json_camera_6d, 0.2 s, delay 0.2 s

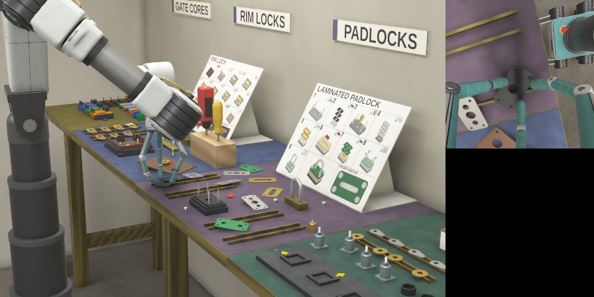R -170 86 1999, 1 97 26, -94 -8 34, 40, tips 0 -29 199, 20 15 198, -20 15 198. Base. Camera 628, -1 -96 -26
{"arm": {"position": [-0.170, 0.086, 1.999], "rotation": [-0.346, 0.249, -0.904, -0.938, -0.082, 0.337], "gripper": 0.040, "thumb": [0.000, -0.029, 0.199], "index": [0.020, 0.015, 0.198], "middle": [-0.020, 0.015, 0.198]}, "base": [0.000, 0.000, 0.000]}

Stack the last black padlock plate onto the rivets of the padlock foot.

{"arm": {"position": [-0.169, 0.082, 1.997], "rotation": [-0.346, 0.249, -0.905, -0.938, -0.083, 0.336], "gripper": 0.024, "thumb": [0.000, -0.022, 0.198], "index": [0.017, 0.010, 0.197], "middle": [-0.017, 0.010, 0.197]}, "base": [0.000, 0.000, 0.000]}
